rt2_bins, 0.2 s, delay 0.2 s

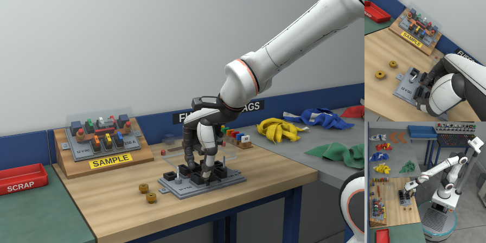R 384 -326 61, 7 -2 -100, 59 -81 5, 24, tips 21 35 177, 22 99 178, 9 61 104, -14 58 89, -30 55 81. Base. Camera 310 536 415, 12 -96 -26, -99 -12 -2

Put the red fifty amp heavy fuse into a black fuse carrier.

0 120 95 143 130 129 94 211 128 128 128 128 128 128 128 128 129 128 128 129 128 129 129 128 128 128
